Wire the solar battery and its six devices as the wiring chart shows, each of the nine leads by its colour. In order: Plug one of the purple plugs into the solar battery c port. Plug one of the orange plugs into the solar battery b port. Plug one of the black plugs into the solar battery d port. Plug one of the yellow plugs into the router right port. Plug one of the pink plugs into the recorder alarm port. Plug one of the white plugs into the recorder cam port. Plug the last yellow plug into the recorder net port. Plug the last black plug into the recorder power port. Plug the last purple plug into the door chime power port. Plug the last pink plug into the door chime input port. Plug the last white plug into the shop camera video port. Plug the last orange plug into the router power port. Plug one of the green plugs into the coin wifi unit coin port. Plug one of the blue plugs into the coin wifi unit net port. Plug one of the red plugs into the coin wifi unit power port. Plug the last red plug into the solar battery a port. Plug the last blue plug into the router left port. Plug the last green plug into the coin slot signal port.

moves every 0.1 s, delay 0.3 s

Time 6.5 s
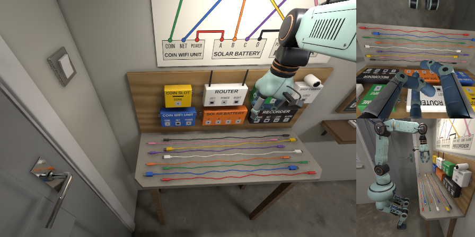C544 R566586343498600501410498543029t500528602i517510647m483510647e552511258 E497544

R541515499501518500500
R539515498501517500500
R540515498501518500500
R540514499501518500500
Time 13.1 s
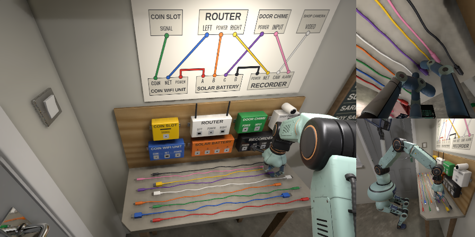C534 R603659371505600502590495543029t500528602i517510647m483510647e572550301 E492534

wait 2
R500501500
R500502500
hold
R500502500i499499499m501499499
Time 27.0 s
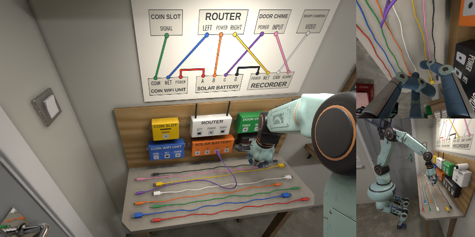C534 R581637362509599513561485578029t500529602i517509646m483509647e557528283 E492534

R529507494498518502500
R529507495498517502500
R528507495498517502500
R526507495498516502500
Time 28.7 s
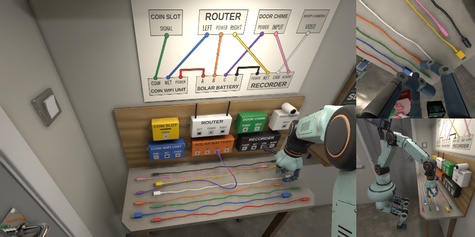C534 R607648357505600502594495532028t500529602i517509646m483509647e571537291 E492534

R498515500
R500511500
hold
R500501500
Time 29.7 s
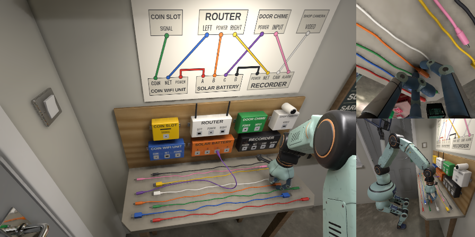C534 R604660356505600502594495534028t500529602i517509646m484509646e572542295 E492534

R500500500i500500499m500500499
Ri501499499m501499499
hold
hold
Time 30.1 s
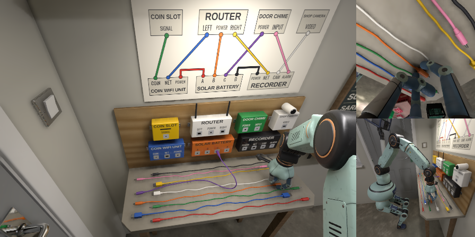C534 R604660356505600502594495534029t500529602i516511647m482511647e572542295 E492534

hold
R500499500
hold
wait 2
Ri493496501m507496501
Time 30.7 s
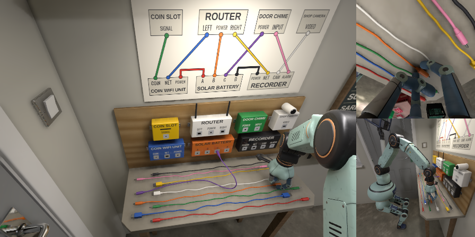C534 R604660356505600502594495534029t500529602i517510647m483510646e572542295 E492534

Ri490494497m510494497
Ri488493496m511493496
Ri489493495m511493495
hold
Ri488494493m513495494
Rt500499499i485495490m515496491
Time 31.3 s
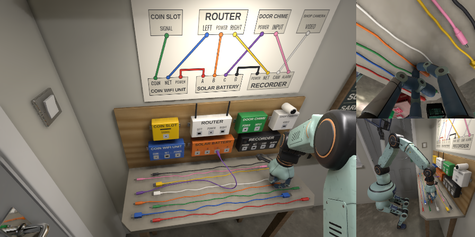C534 R604660356505600502594495534016t500529602i508505645m492505645e572542295 E492534

Rt500499498i483497490m518498490
Ri481500490m519501490
Ri480502489m520502489
Ri480502489m520502489
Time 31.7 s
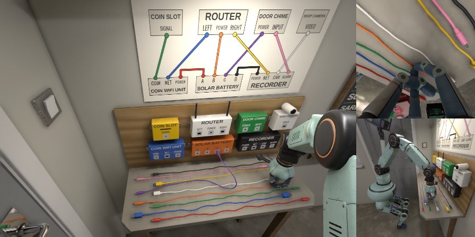C534 R604660356505600502594495534013t500528602i507500644m493500645e572542295 E492534

hold
hold
hold
R499492500
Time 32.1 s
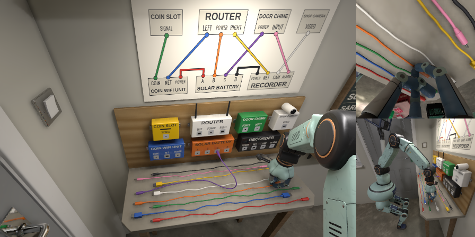C534 R604660356505600502594495534012t500528600i507503645m494503645e572542295 E492534

R499482500500499500500
R497472500500496500500
R493466500500493500500
R487466500500488500500
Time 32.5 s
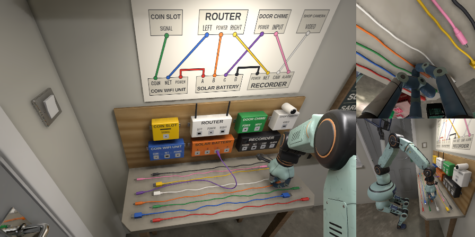C534 R604659356505600502594495534012t500528601i507504645m494504645e571541294 E492534

R483469500500484499500
R478475500500483499500
R472480500500483500500
R469486500500483500500
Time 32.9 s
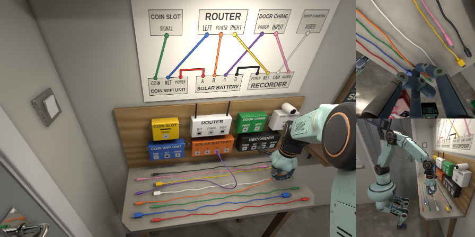C534 R600645356505600503590495544013t500528600i507504645m494504645e568535289 E492534

R466489500500482500500
R464492500500482500500
R464493500500483500500
R463494500500482500500
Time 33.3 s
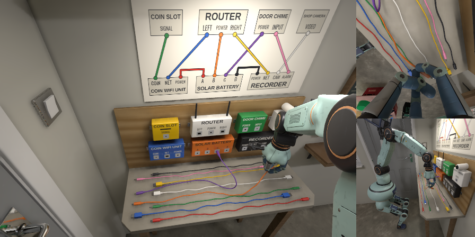C534 R589636356505600504575493565013t500528601i507504645m494504645e561529283 E492534

R463494500500482500500
R463494501500483500500
R463494500500483500500
R463495500500482501500
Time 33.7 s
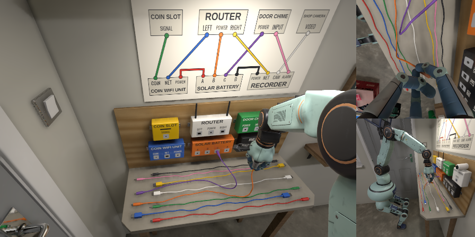C534 R573633356504600506555493583013t500528600i507504645m494504645e555525279 E492534

R464497500500482501500
R464500501500483500500
R464502501501483500500
R465505501501482501500
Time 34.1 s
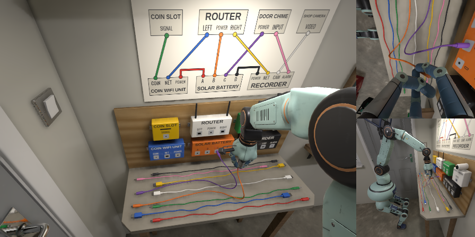C534 R557630356503600507531492595013t500528600i507504645m494504645e550524277 E492534

R467507502500483501500
R472508512500486501500
R476508522500489500500
R485506524500493500500
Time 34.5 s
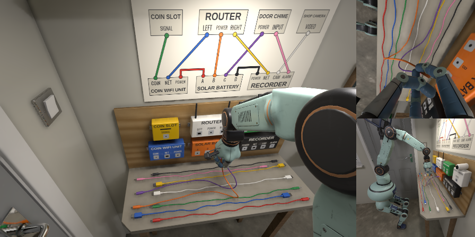C534 R541631356501600509504491600013t500528601i507504645m494504645e546524277 E492534

R493504520
R498501511
hold
hold
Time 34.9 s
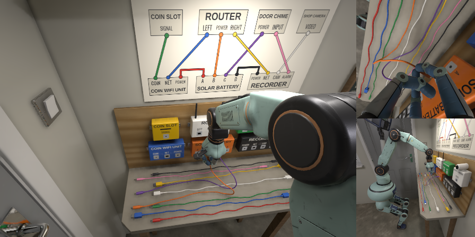C534 R531634364500600508487492599013t500528600i507504645m494504645e543529284 E492534

hold
R501501501
R502502502501500500500
R503504504
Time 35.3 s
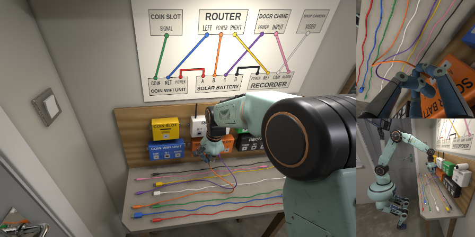C534 R530634367499600508487492599013t500528601i507504645m494504645e542531286 E492534

R504505505
R504505505501499500500
R503504505
R502504505
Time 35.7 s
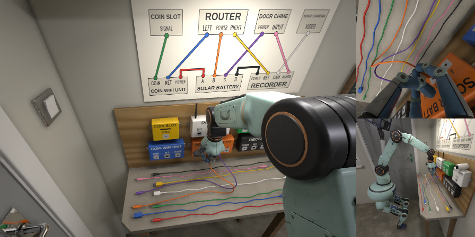C534 R531635367499600509487491599013t500528600i507504645m494504645e542531287 E492534

hold
hold
hold
hold
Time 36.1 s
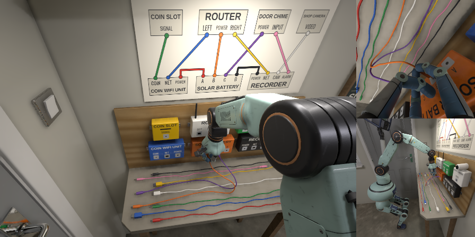C534 R532637370499600510486490599013t500528600i507504645m494504645e543533289 E492534

hold
R501501501
R502502502
R501502503
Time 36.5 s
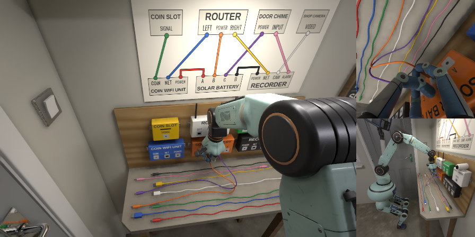C534 R532637370499600510486490599013t500528601i507504645m494504645e543533289 E492534

R500500504
R500498503502500500500i492495495m507495495
R500496502505500501500t500500501i487492491m512492491
R500494501508500501500i485493490m514492490
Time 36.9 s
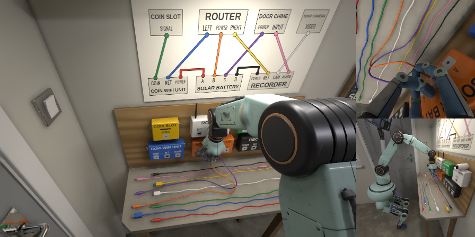C534 R533638371499600510486490599013t500528600i507504645m494504645e543533289 E492534

R500495500509500501500t500501502i484496490m516496490
R500495499510500501500t500501501i481501490m518500490
R500495500510500501500t500500498i480502489m520502489
R500496501507500501500
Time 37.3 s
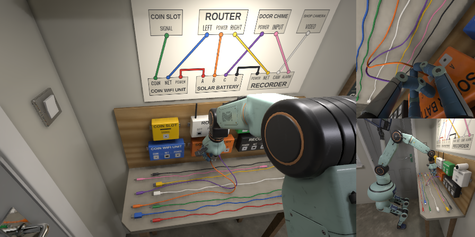C534 R533637372498599516486484598012t500528601i507498644m493498643e543531287 E492534

R500498502
hold
R500499502i490505496m511504496
R500499502501500500500t500500501i486506494m515505494
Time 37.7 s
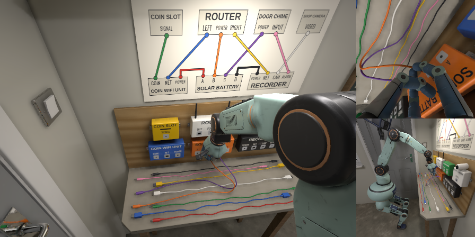C534 R533635372497596529487471595012t500528600i507498643m493498643e544527282 E492534

Ri483504492m518504492
Rt500500502i481503490m519502490
R499500503m520502489
R499500504i480502489
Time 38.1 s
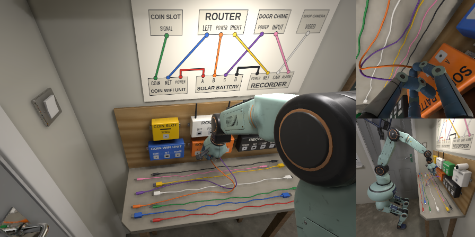C534 R533635372497596529487471595012t500528600i507498643m493498643e544527282 E492534

R499499505
hold
hold
hold
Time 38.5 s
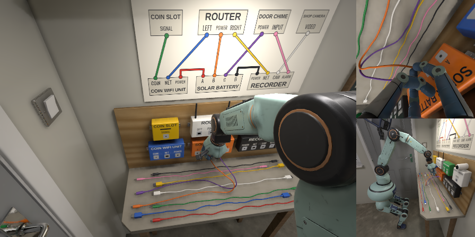C534 R533635372497596529487470595012t500528602i507498643m493498643e544527282 E492534

R499499504
R499499506
R499499507
R499499508
R499499508
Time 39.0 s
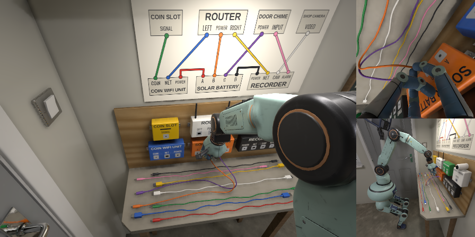C534 R532635373497596529487471595012t500528602i507497643m493498643e544528283 E492534

R499500508
R499500508
R499500509
R498500509
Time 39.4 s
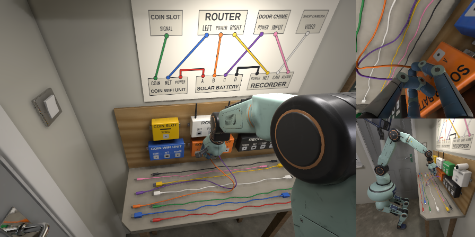C534 R532635374497596529487471595014t500528602i507494642m493495642e544528284 E492534

hold
hold
R500499501
R501499496
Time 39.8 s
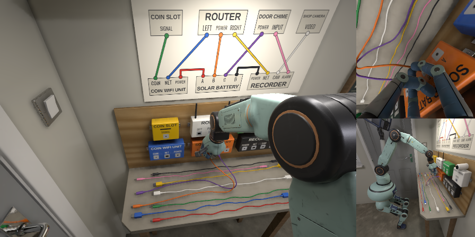C534 R532635375497596529487471595015t500528602i507493642m493494642e543529285 E492534

R501499493
R501499493
R501499495
hold
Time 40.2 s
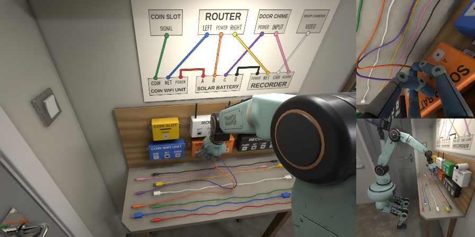C534 R532635374497595530487470595012t500528602i507498643m493499644e544528283 E492534

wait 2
Rt500500498i507504500m493504500
Rt500500499
Ri507504500m493504500
R500500500t500500501i508505500m491505500
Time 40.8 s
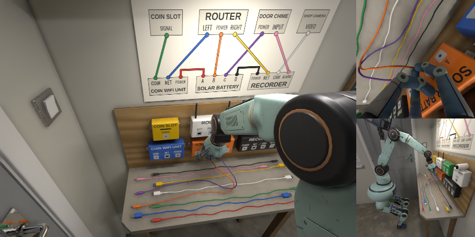C534 R533635372497595530487470594012t500528602i507502645m493503645e544527282 E492534

Rt500500501i505504501m495503501
Rt500500501i502503502m497502502
hold
Rt500500498
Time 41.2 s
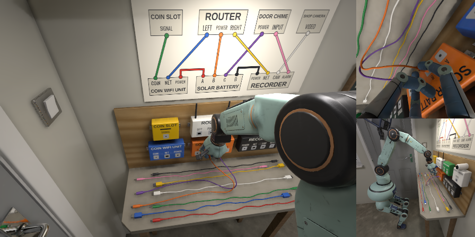C534 R533635372497595530487470594024t500528601i515507644m486507644e544527282 E492534

hold
hold
R500492496
R503484492500501500500
R514484488499503500500t500500501
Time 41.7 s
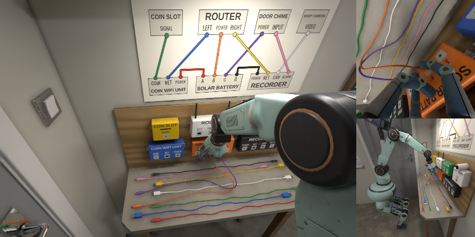C534 R533635372497595530487470594029t500528600i517510646m483509646e544527282 E492534

R528489485497506500500
R539496484496509501500t500500502
R545503485495511501500t500500502
R548507485495512500500
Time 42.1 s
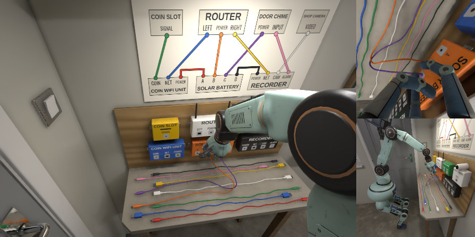C534 R537629368498596529490471595029t500528600i517510646m483509646e545524277 E492534

R548509486495512500500
R548511486495512500500
R546513486496511500500
R546514486496511500500
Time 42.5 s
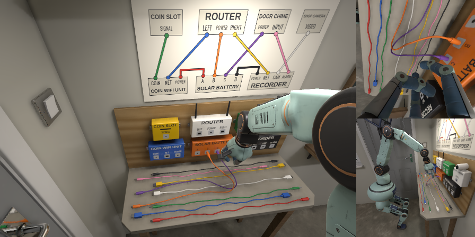C534 R557631361501597523506477597029t500528602i517510646m483509646e550522275 E492534

R548514486495512500500
R547513487495512500500
R546514486496511500500
R546514486496511501500
